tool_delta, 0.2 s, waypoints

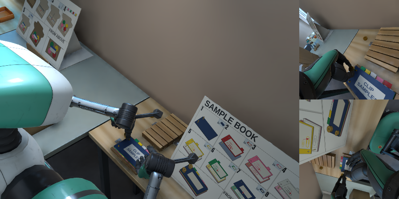R 35 912 730, -22 26 94, 7 97 -25, 17, tips 15 31 125, 21 63 125, 4 63 125, -12 63 121, -28 65 110. L -46 946 847, 0 100 1, 20 1 -98, 7, tips 15 -30 124, 16 -60 125, 7 -45 63, -10 -42 56, -22 -42 51. Base. Camera 1000, 3 68 74, 100 -4 0

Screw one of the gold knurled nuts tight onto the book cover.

R501500500500500500499t500500500i500500500m500499500r500499500l500500500 L500500499500500500493t501487496i501511496m500501501r500500500l501501501 B500500500
